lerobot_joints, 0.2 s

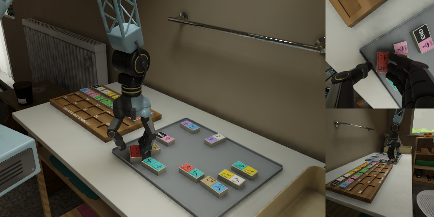R joints 9 36 1 129 0 16 41, 542 -68 813, -1 1 -100, 65 -76 -2, 40, tips 0 -32 175, 30 31 178, 0 31 178, -30 31 179. Torso joints 504. Camera -145 -607 1365, 76 47 -44, 53 -85 1
{"j1.pos": 9.3, "j2.pos": 35.9, "j3.pos": 1.1, "j4.pos": 128.8, "j5.pos": -0.4, "j6.pos": 16.0, "j7.pos": 41.2, "grip.pos": 26, "thumb_x.pos": 0.0, "thumb_y.pos": -32.2, "thumb_z.pos": 175.4, "index_x.pos": 30.3, "index_y.pos": 31.0, "index_z.pos": 178.3, "middle_x.pos": 0.0, "middle_y.pos": 30.7, "middle_z.pos": 178.4, "ring_x.pos": -30.3, "ring_y.pos": 30.7, "ring_z.pos": 178.6, "t1.pos": 503.9}

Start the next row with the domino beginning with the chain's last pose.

{"j1.pos": 6.8, "j2.pos": 35.8, "j3.pos": -1.5, "j4.pos": 129.4, "j5.pos": -1.3, "j6.pos": 13.5, "j7.pos": 42.4, "grip.pos": 26, "thumb_x.pos": 0.0, "thumb_y.pos": -32.4, "thumb_z.pos": 175.3, "index_x.pos": 30.3, "index_y.pos": 30.7, "index_z.pos": 178.4, "middle_x.pos": 0.0, "middle_y.pos": 31.2, "middle_z.pos": 178.6, "ring_x.pos": -30.3, "ring_y.pos": 30.3, "ring_z.pos": 178.6, "t1.pos": 503.9}
